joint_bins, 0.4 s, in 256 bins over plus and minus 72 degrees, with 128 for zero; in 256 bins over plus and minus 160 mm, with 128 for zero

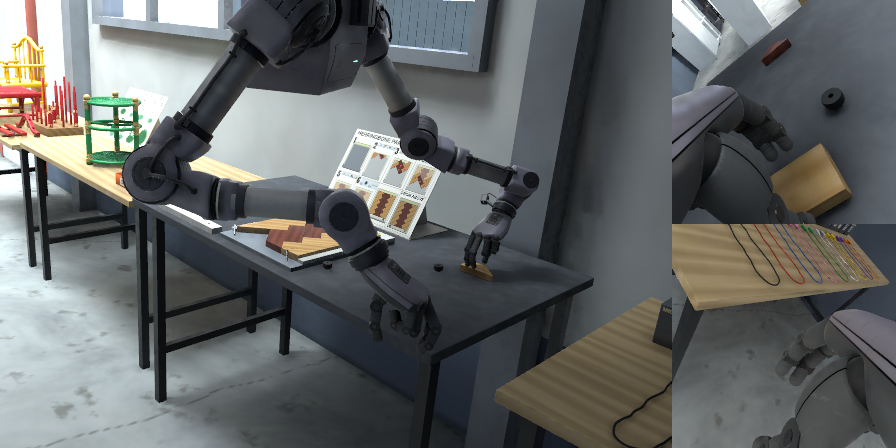R joints -37 21 129 7 -54 16, 292 -330 145, 0 0 -100, 100 0 0, 56, tips 15 11 124, 24 82 125, 5 82 125, -11 40 66, -27 38 59. L joints 23 24 51 53 -105 -132, 380 401 36, -4 -7 -100, 45 89 -8, 57, tips 15 -11 124, 24 -83 125, 5 -83 125, -11 -40 66, -27 -38 59. Torso joints 610. Base. Camera 409 -1223 613, -24 92 -30, 96 28 7

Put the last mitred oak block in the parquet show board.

128 128 128 128 128 128 149 128 128 128 128 128 128 128 128 128 128 128 128 128 128 128 132 126 116 124 133 121 120 128 122 128 128 132 128 128 132 128 128 128 128 128 128 128 128 128 128 128
